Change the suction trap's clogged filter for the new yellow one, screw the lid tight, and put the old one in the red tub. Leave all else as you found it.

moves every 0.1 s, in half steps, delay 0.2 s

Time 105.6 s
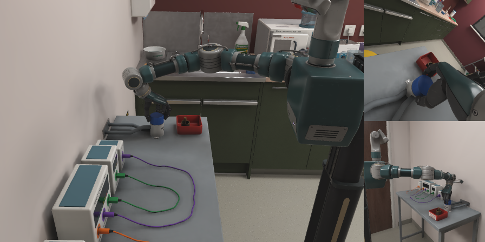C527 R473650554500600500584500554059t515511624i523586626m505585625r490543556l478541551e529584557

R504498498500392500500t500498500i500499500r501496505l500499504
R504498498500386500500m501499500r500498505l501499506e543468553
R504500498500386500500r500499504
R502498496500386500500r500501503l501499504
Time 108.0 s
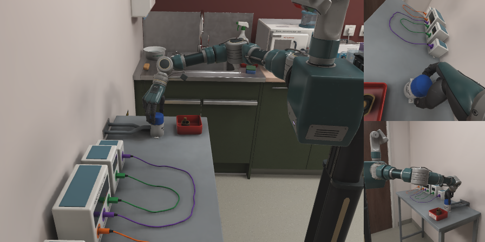C527 R473651554500600500475500403065t515507624i523587626m506587625r490540566l479539559e555585583

R504502496502386500500
R504500498502386500500e403504394
R504498498504386500500
R502494498504388502500
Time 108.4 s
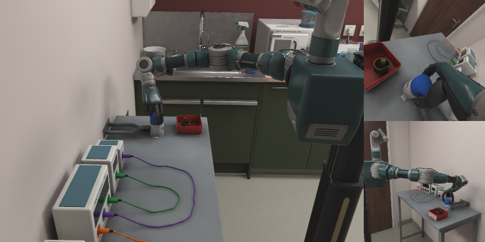C527 R473651554500600498551499414065t515507624i523587626m506587625r490540566l479539559e536587566

R504496498504408500500
R506498500504432500500
R504498502504462500500
R504498500
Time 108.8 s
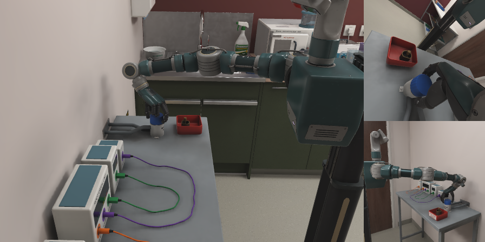C527 R473651554500600499593499462065t515507624i523587626m506587625r490540566l479539559e527587553

hold
hold
hold
hold
Rt500505500i500496500m500495500
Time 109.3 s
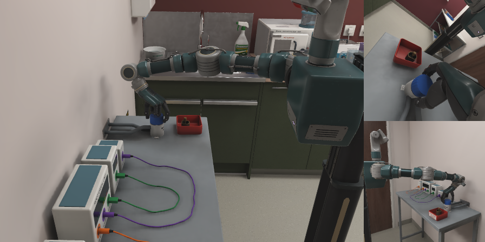C527 R473651554500600500595500468065t515507624i523586626m506587625r490540566l479539559e527587552

R504498498500502500500
Ri500496500m500495500
R504498496500504500500t500504500i500496500m500500499
R504498496502504500500t500504500i500501500m500501500
R502498498502508500500t500504500
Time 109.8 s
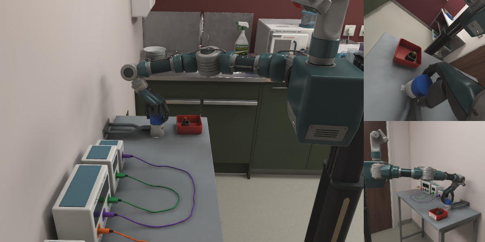C527 R473651554500600499594500467056t515512624i524583626m506583625r490540566l479539559e527587552

R502498498500520500500t501505500i500497500m500497500
R504498496500538500500t502517498i499488499m500489498r500501498l500500498
R506500498500568500500t503529493i498482497m499483496r500500497l501500497e522504535
R504498498500596502500t503532492i498481497m499483496r500500497
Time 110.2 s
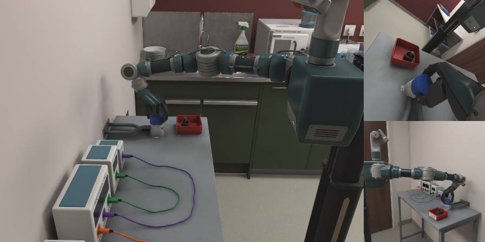C527 R473651554501600500589500454053t515515625i524583626m506583625r490540565l478539559e527587553

R502498498500610500500t503534491i498480497m500483496r500500497l501501497e565498584
R502498498498614500500r500500497
R502498498498614500500l500501498e590496592
R502498498498614502500r500501497l500500498
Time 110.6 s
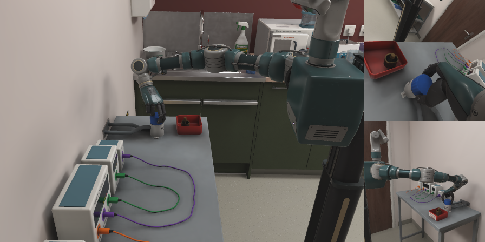C527 R473651554501600501538500407051t515515625i524582625m506581625r490540561l479540555e539587569

R502498496500612502500e596482574
R502498496500612500500r500501497l500501498
R502498496498602500500
R500498498498592502500
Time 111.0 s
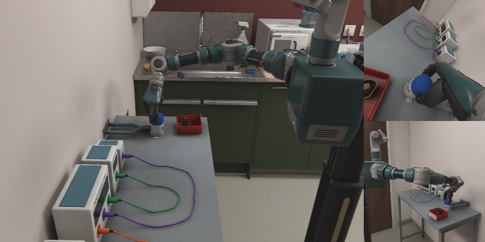C527 R474651554501600501461501408051t515515625i524581625m506581625r490541558l479540553e558584585

R500498498500582502500r500501499l500501499
R500498498500574502500
R500498498498568500500e514454503
R500498498498566500500t502535490r499501499e506462500
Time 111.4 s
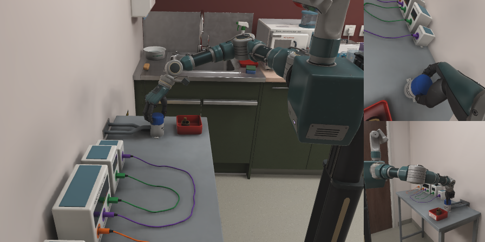C527 R474651554500600501417501444051t516515625i524581625m506580625r490542557l478542551e568580590

R500498498500566500500e502490500
R500498498500568500500e502516502
R500498498500570500500
R500498500500578500500
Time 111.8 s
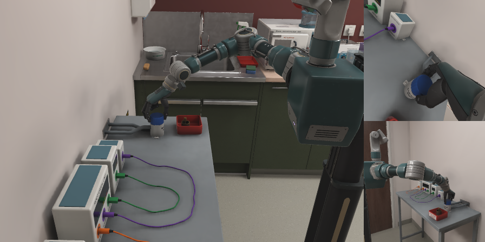C527 R474651554501600500401501486051t514514624i524580625m506580625r489543556l478542551e569576590

R500498500500588500500
R500500500502598500500
R500500500502606500500e428502461
R500498500502612500500
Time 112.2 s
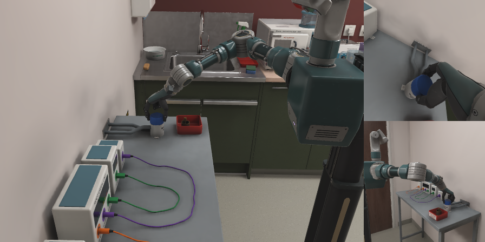C527 R474651554500600499414500551051t514514624i524580625m506580625r489543556l478542551e563578587

R500498500500614500500
R500500500500616498500e416510437
R500500500500616498500t506536491i498483497m500485497
R502498500502616498500
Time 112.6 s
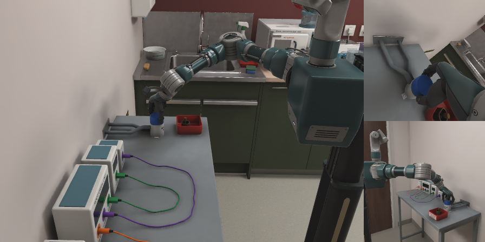C527 R473651554499600499465501594051t512514624i524579625m506580625r489543556l478542551e547579577

R502498500500614498500t508536490e438522436
R502500500498610496500
R502500498498596498500e455502445
R504500498500578498500t511536490i497483497m499484496e465488454
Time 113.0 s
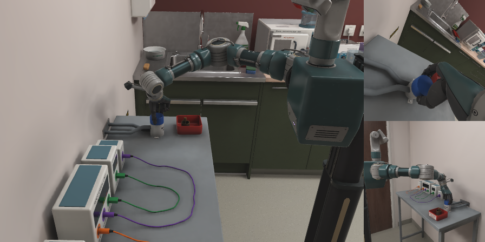C527 R473651554500600500549500587051t510514624i525579625m507581625r489543556l478542551e535582565

R504498496500560498500
R504498496498548498500t515536491
R504498496498538500500t519536491i496483497
R504498496498528500500
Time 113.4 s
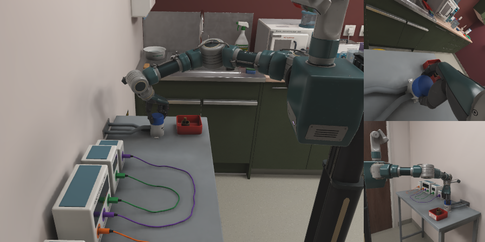C527 R473651554500600501575499566049t504516623i526579625m507581625r489543556l478542551e530582558

R504498496498518500500t524536490m498483495
Rt525536490i495483497e489478483
Rt526536490i494482497m499483496
hold
